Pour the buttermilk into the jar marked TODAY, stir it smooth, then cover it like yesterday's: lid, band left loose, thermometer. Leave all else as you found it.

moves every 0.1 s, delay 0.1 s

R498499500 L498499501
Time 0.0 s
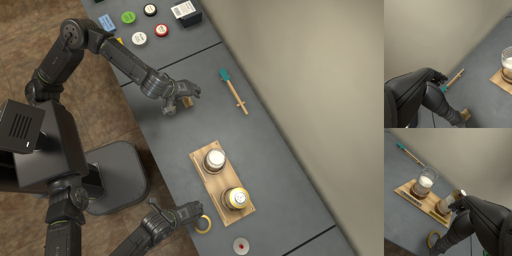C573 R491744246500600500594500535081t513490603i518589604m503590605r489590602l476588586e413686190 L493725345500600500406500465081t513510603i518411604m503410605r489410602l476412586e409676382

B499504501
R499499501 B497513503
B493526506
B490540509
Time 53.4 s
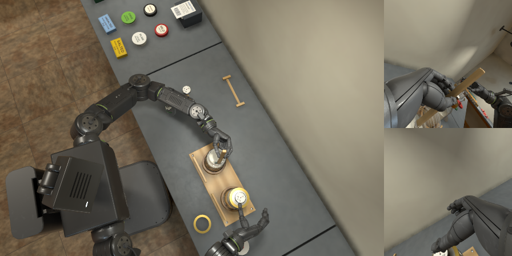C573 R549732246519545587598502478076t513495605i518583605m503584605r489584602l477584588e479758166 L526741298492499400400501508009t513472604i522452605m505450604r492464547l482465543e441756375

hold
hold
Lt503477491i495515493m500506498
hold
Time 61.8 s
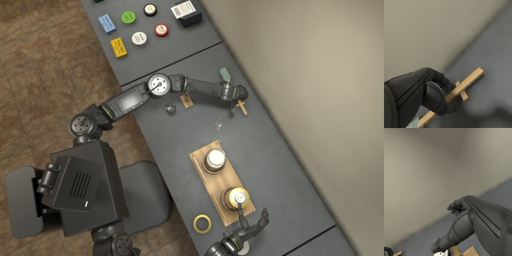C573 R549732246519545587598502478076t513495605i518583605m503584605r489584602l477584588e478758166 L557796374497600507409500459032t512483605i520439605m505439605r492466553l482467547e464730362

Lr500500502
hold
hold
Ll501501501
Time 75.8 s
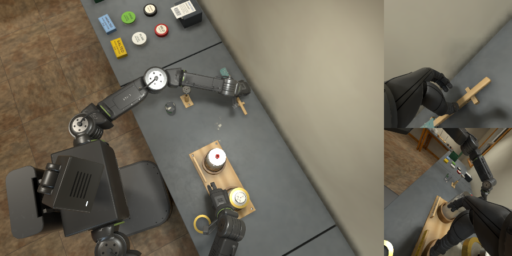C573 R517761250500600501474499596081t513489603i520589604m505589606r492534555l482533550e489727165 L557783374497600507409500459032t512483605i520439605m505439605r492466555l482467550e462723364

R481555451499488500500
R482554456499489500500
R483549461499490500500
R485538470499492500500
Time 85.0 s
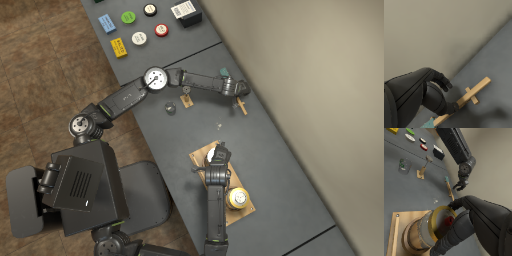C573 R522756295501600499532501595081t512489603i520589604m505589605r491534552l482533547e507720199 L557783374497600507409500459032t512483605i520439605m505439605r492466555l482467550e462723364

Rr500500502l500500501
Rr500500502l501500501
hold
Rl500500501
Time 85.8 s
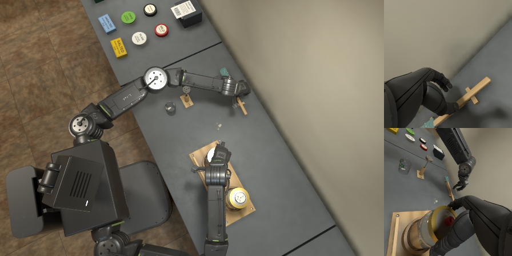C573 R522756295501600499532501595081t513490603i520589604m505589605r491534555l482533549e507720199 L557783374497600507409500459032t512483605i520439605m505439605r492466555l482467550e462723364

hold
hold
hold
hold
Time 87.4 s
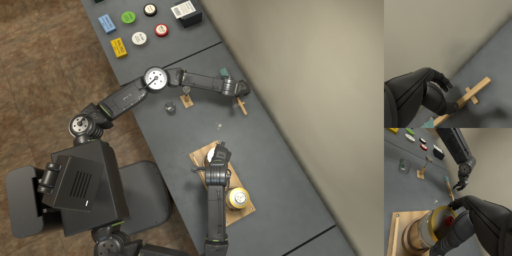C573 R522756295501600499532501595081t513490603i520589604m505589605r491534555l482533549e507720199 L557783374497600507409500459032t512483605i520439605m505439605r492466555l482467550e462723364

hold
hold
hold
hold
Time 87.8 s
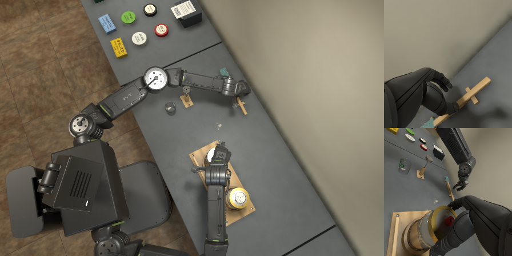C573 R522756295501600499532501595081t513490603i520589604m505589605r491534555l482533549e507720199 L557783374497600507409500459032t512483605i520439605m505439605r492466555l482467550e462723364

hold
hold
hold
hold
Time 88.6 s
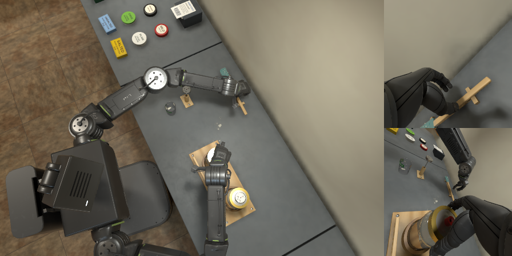C573 R522756295501600499532501595081t513490603i520589604m505589605r491534555l482533549e507720199 L557783374497600507409500459032t512483605i520439605m505439605r492466555l482467550e462723364

hold
hold
R499497499 L491495500500503500500t500504500i500495500m500495500
R499492499 L482490501500507500500t500510500i500489500m500490500
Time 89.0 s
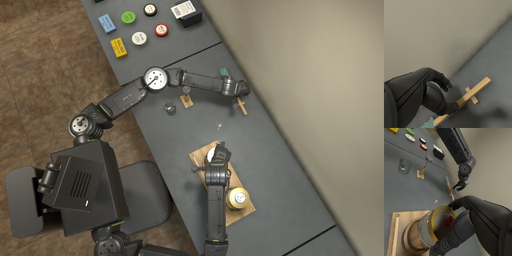C573 R522755295501600499532501595081t513490603i520589604m505589605r491534555l482533549e507720199 L556783374497600507409500459034t512484605i520438605m505438605r492466555l482467550e462723365

R499483499 L466482503499514500500t500515500i500485500m500485500e468482534
R499475498501501499500 L452475504498521500500t500516500i500485500m500485500
R503468490502502499500 L439469505498526500500m500489500
R509466479503504498500e494487481 L432465504497530500500
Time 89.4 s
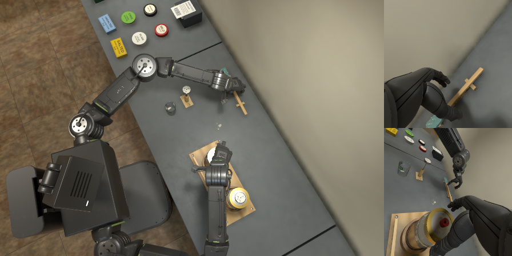C573 R523748294502600500533499594081t513490603i520589604m505589605r491534555l482533549e507717199 L543776376499600506402500479068t512501605i520421606m505421606r492466555l482467550e447716379

R517470463505506497500e489491466 L428463502497532501500
R523476449508508496500e483497453 L428463500497533501500
R527482437509509496500 L427466498497533501500
R527486430510510495500 L428469497497533501500
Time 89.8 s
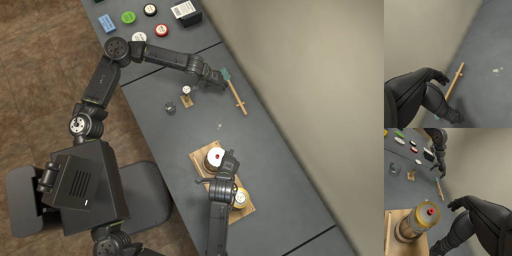C573 R530739279506600508541490591081t513490603i520589604m505589605r491534555l482533549e501715184 L518764377500600504401500517071t512503605i520419605m505419605r492466555l482467550e422715391

R526488428510510495500 L431475496497532501500
R524488427510511495500 L437481496497529501500
R521488426510511495500 L451487496498523501500
R519489426510511495500 L465492497498517501500
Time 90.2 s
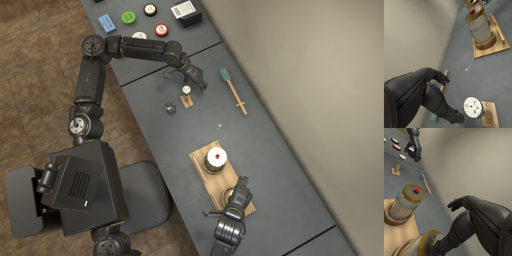C573 R539735255514597519551477583081t513490603i520589604m505589605r491534555l482533549e488720164 L497757376501600501413501549071t512503605i520419605m505419605r492466555l482467550e403718394

R515489430510510495500 L480496498499510501500
R512490436509509496500
R508492450506507496500
R505495465504505497500
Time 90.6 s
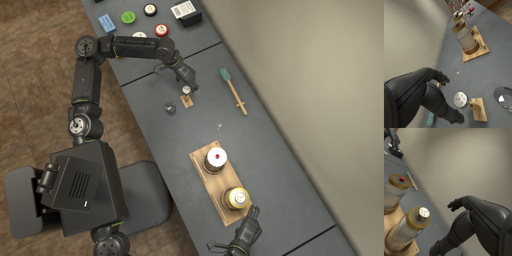C573 R543731233522594527558465574081t513490603i520589604m505589605r491534555l482533549e473722151 L492756375501600500417500556071t512503605i520419605m505419605r492466555l482467550e400719394

R503497481
R501498492
R500499498500501500500
hold
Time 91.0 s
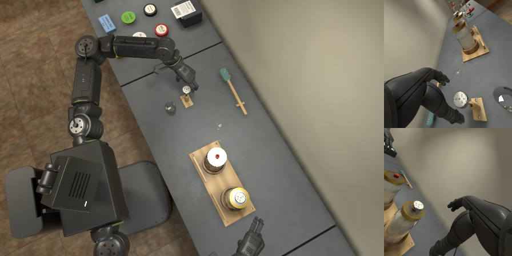C573 R544731228524593528559463572081t513490603i520589604m505589605r491534555l482533549e470722150 L492756375500600500417500556071t512503605i520419605m505419605r492466555l482467550e400719394

hold
hold
hold
hold
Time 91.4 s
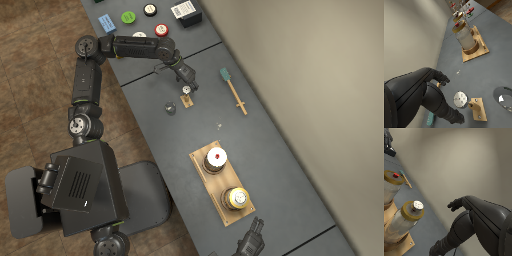C573 R544731228524593528559463571081t513490603i520589604m505589605r491534555l482533549e469722150 L492756375500600500417500556071t512503605i520419605m505419605r492466555l482467550e400719394

hold
hold
hold
hold
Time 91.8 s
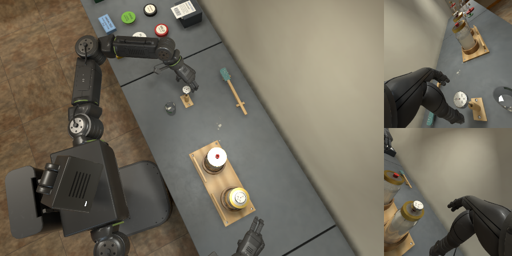C573 R544731228524593528559463571081t513490603i520589604m505589605r491534555l482533549e469722150 L492756375500600500417500556071t512503605i520419605m505419605r492466555l482467550e400719394

L499506500t500497500i500503500m500503500
L500513499t500492500i500504500m500504500
L500522499t500491500i500504500m500505500
L499527499t500497500i500504500m500505500
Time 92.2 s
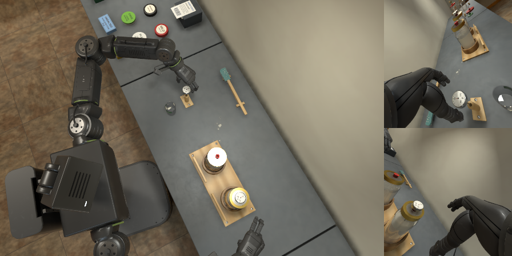C573 R544731228524593528559463571081t513490603i520589604m505589605r491534555l482533549e470722150 L492761375500600500417500556060t512495605i520423605m505423605r492466555l482467550e400720394

L499524500t500497500i500504500m500505500
L499517500i500501500m500501500
L499509500t501482499i500507500m500507499r500500499l500500499
Lt500499500i500502500m500502500r500500501l500500501
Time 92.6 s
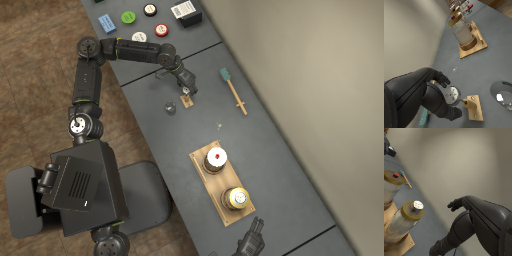C573 R544731228524593528559463571081t513490603i520589604m505589605r491534555l482533549e470722150 L492767375500600500417500556046t513487605i520429606m505429605r492466555l482467549e400721394

Lt501487499i500508500m500509499r500500499l500500499
Lt500508500i500498500m500498500r500500501l500500501
hold
hold
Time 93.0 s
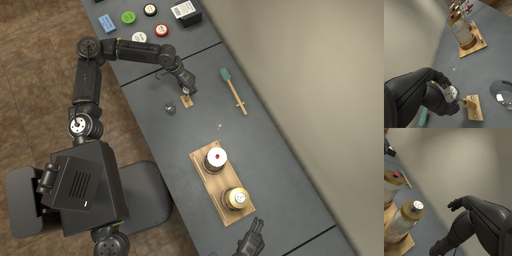C573 R544731228524593528559463571081t513490603i520589604m505589605r491534555l482533549e470722150 L492767375500600500417500556050t513491605i520429606m505429605r492466556l482467550e400721394

hold
hold
hold
hold
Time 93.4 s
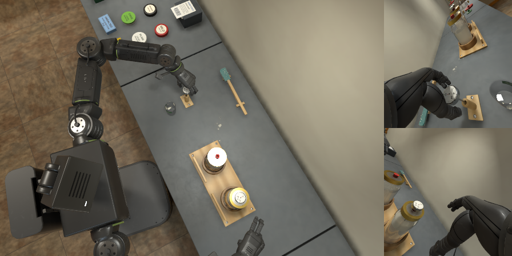C573 R544731228524593528559463571081t513490603i520589604m505589605r491534555l482533549e470722150 L492767375500600500417500556053t513493605i520428606m505428605r492466556l482467550e400721394

hold
hold
hold
hold
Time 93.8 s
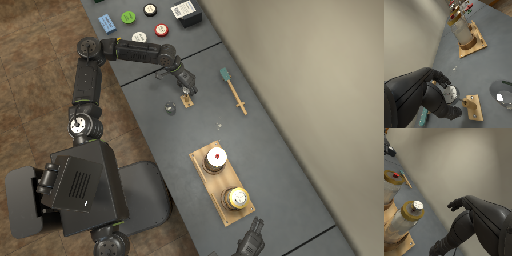C573 R544731228524593528559463571081t513490603i520589604m505589605r491534555l482533549e470722150 L492767375500600500417500556053t513493605i520428606m505428605r492466556l482467550e400721394

hold
hold
hold
hold
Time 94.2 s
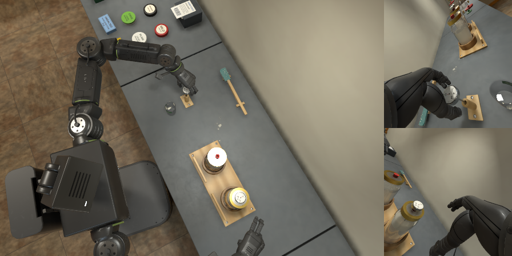C573 R544731228524593528559463571081t513490603i520589604m505589605r491534555l482533549e470722150 L492767375500600500417500556053t513493605i520428606m505428605r492466556l482467550e400721394

hold
hold
hold
hold
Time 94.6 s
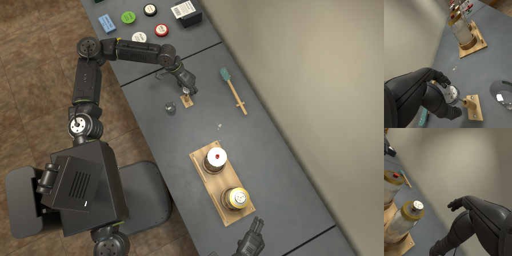C573 R544731228524593528559463571081t513490603i520589604m505589605r491534555l482533549e470722150 L492767375500600500417500556053t513493605i520428606m505428605r492466556l482467550e400721394

Lt500497500i500503500m500504500
Lt500496500i500504500m500505500
Li500504500m500505500
Lt500496500i500504500m500505500
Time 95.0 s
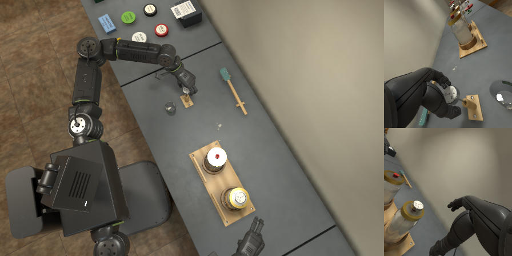C573 R544731228524593528559463571081t513490603i520589604m505589605r491534555l482533549e470722150 L492767375500600500417500556046t513490605i520431606m505432605r492466556l482467550e400721394

Lt500496500i500505500m500505500
Lt500496500i500505500m500505500
Lt500496500i500505500m500505500
Lt500496500i500505500m500505500
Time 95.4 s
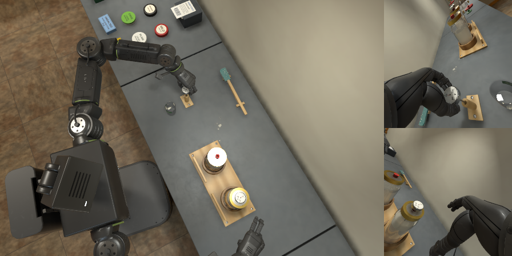C573 R544731228524593528559463571081t513490603i520589604m505589605r491534555l482533549e470722150 L492767375500600500417500556036t513487605i520437606m505438605r492466556l482467550e400721394

Lt500501500i500506500m500500501
Lt500497500i500501500m500501500
Lt500488498i500504499m500504499r500500498l500500498
Lt501479495i499507498m500508497
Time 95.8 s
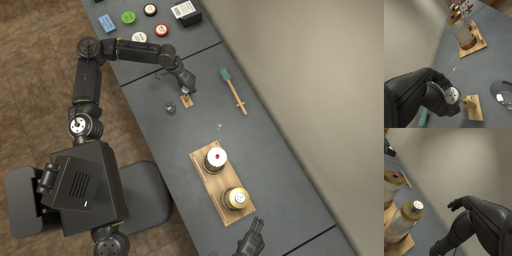C573 R544731228524593528559463571081t513490603i520589604m505589605r491534555l482533549e470722150 L492767375500600500417500556035t513486605i520438606m505439606r492466556l482467550e400721394

L499498499i499509498m500508497r500500497l501500498
L499495499t502480495i499511497m500511496l501499498
L499488500r500500498
L499476500i499512498r500500498l500500498e502492499
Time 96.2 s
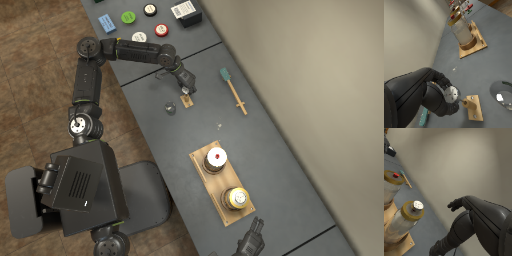C573 R544731228524593528559463571081t513490603i520589604m505589605r491534555l482533549e470722150 L492766375500600500417500556033t513484604i520439605m506439605r492466553l483466547e400721394

L500462499t502479495r500500498l500500498e503487499
L501450497m499511497r500500498e506485499
L503443493500501501500i498512497r500500498l500500498
L509443483500504501500t502478495r500500498
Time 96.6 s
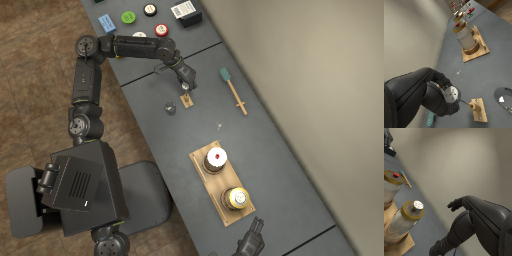C573 R544731228524593528559463571081t513490603i520589604m505589605r491534555l482533549e470722150 L493751375500600500417500556033t513485604i520439606m505440605r492466550l482466545e401717394

L517448470500506500500r500500498l500499498
L526457455500509500500
L531465444500512500500
L533469437500513500500t501477494r500499499l500499499e552475485
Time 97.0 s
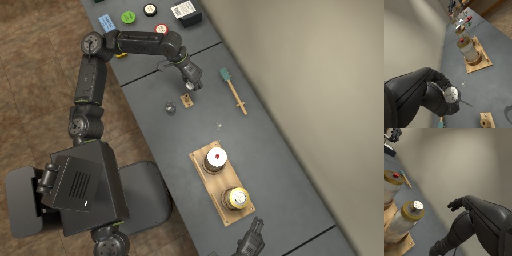C573 R544731228524593528559463571081t513490603i520589604m505589605r491534555l482533549e470722150 L500735362500600500423499564033t513485605i520439605m505440605r492466548l482466543e414709392

L533471433500513500500e553474480
L531472431500513499500e552474476
L528472430499513499500e552477472
L525473429499513499500r499499499e549478468
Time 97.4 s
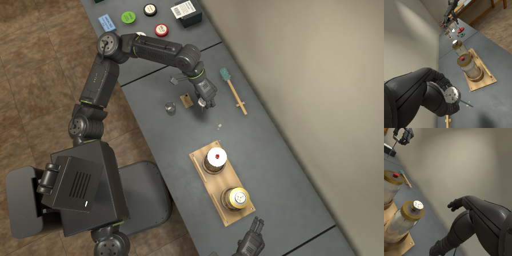C573 R544731228524593528559463571081t513490603i520589604m505589605r491534555l482533549e469722150 L513724335500600501436499577033t513485605i520439605m505440605r492465548l482465543e432700384

L523473428499513500500e548479463
L520473428500513500500e547480458
L518475429500513499500e544483456
L514480434499512499500e538487458
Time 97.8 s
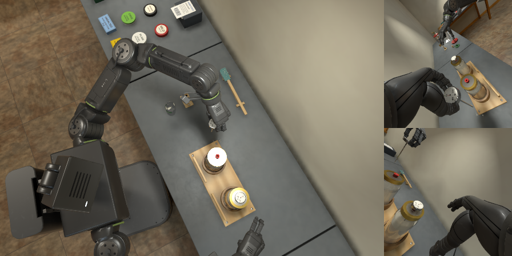C573 R544731228524593528559463571081t513490603i520589604m505589605r491534555l482533549e469722150 L519716313499600501447499585033t513485605i520439605m505440605r491465547l482465543e448693370

L510488443499510499500e531491463
L506495459499507499500
L503500475500504499500
L501501489
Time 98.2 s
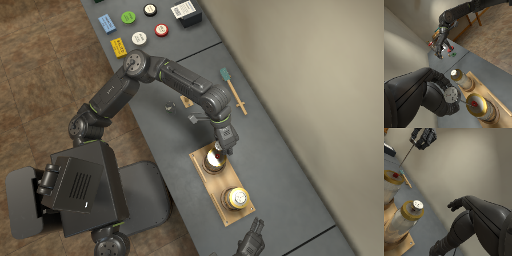C573 R544731228524593528559463571081t513490603i520589604m505589605r491534555l482533549e469722150 L523713296500600501456499590033t513485605i520439605m505440605r491465547l482465543e456690360

L499500496500501500500
hold
L498500501499500500500
hold
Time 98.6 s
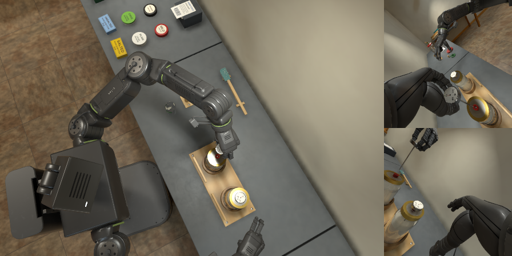C573 R544731228524593528559463571081t513490603i520589604m505589605r491534555l482533549e469722150 L523713295500600500456499590033t513485605i520439605m505440605r491465547l482465543e457691359

hold
hold
hold
hold
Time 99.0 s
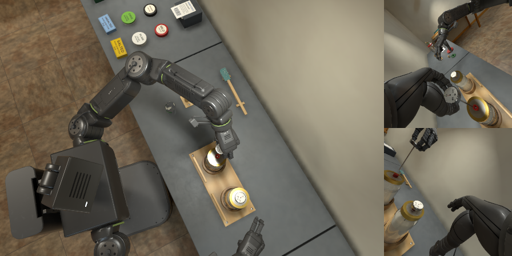C573 R544731228524593528559463571081t513490603i520589604m505589605r491534555l482533549e469722150 L523714295500600500456500590033t513485605i520439605m505440605r491465547l482465543e457691359

hold
hold
hold
hold
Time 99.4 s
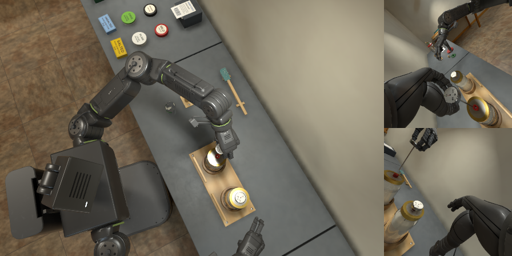C573 R544731228524593528559463571081t513490603i520589604m505589605r491534555l482533549e469722150 L523714295500600500456500590033t513485605i520439605m505440605r491465547l482465543e457691359

hold
hold
hold
hold
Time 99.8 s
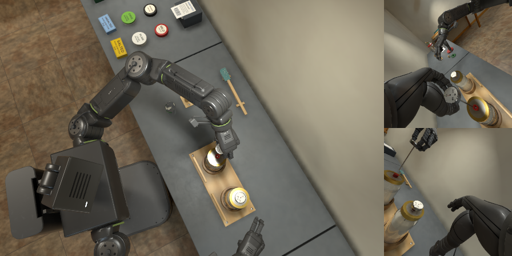C573 R544731228524593528559463571081t513490603i520589604m505589605r491534555l482533549e469722150 L523714295500600500456500590033t513485605i520439605m505440605r491465547l482465543e457691359

hold
hold
hold
hold
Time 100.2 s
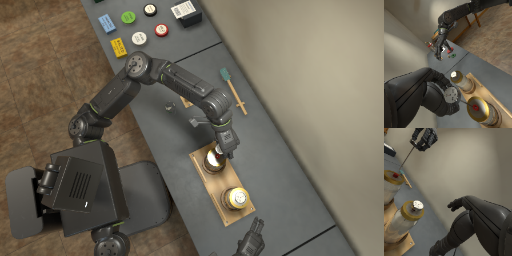C573 R544731228524593528559463571081t513490603i520589604m505589605r491534555l482533549e469722150 L523714295500600500456500590033t513485605i520439605m505440605r491465547l482465543e457691359

hold
hold
hold
hold
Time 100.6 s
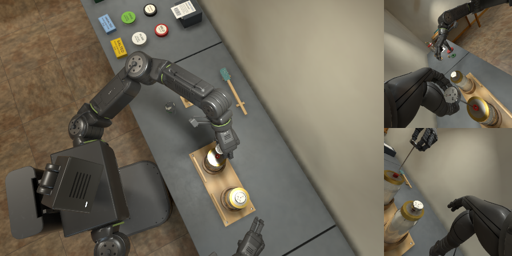C573 R544731228524593528559463571081t513490603i520589604m505589605r491534555l482533549e469722150 L523714295500600500456500590033t513485605i520439605m505440605r491465547l482465543e457691359

hold
hold
hold
hold
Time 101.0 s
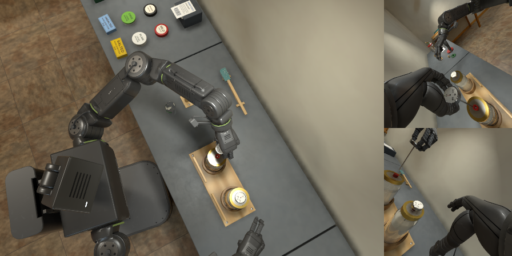C573 R544731228524593528559463571081t513490603i520589604m505589605r491534555l482533549e469722150 L523714295500600500456500590033t513485605i520439605m505440605r491465547l482465543e457691359

hold
hold
hold
L499502501
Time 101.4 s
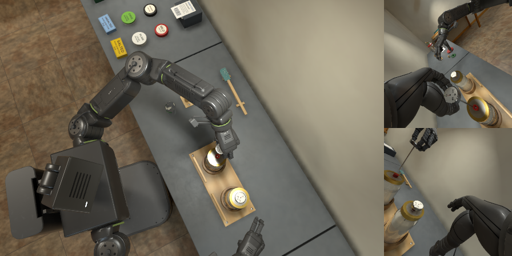C573 R544731228524593528559463571081t513490603i520589604m505589605r491534555l482533549e469722150 L523714295500600500456500590033t513485605i520439605m505440605r491465547l482465543e457691359

L499506501499500500500
L500511502
L500515502498500500500
L500519501
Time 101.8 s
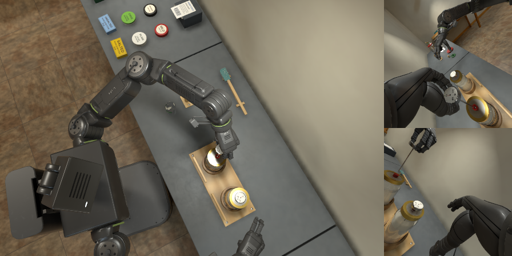C573 R544731228524593528559463571081t513490603i520589604m505589605r491534555l482533549e469722150 L523718296500600498456501590033t513485605i520439605m505440605r491465547l482465543e457693360

L499523501
L498532501e501511506
L498541501
L498549501
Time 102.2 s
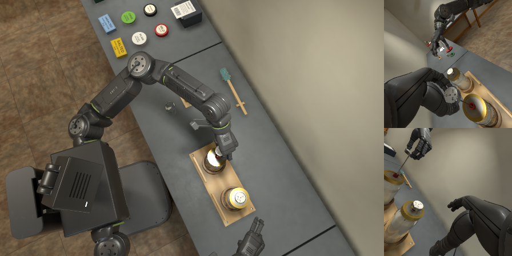C573 R544731228524593528559463571081t513490603i520589604m505589605r491534555l482533549e469722150 L523727296500600498456501590033t513485605i520439605m505440605r491465547l482465543e457697363

L499552501
L499548501
L499541501e503517504
L498528500
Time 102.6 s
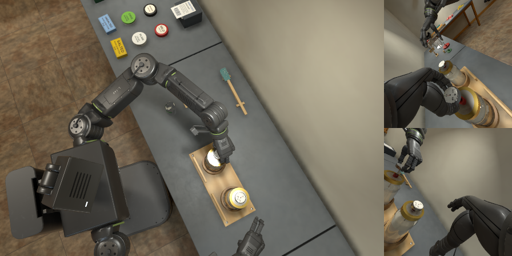C573 R544731228524593528559463571081t513490603i520589604m505589605r491534555l482533549e469722150 L523744296499600498456502590033t513485605i520439605m505440605r491465547l482465543e458705366

L498516500
L498506500500500500500
L498502501
hold
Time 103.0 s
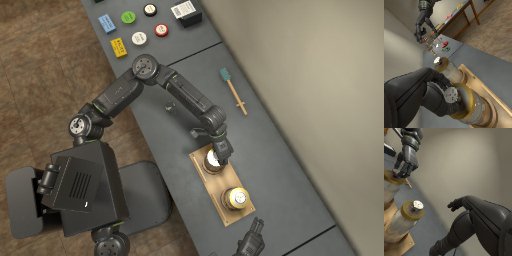C573 R544731228524593528559463571081t513490603i520589604m505589605r491534555l482533549e469722150 L523749295499600498456501590033t513485605i520439605m505440605r491465547l482465543e458706366

hold
hold
hold
hold
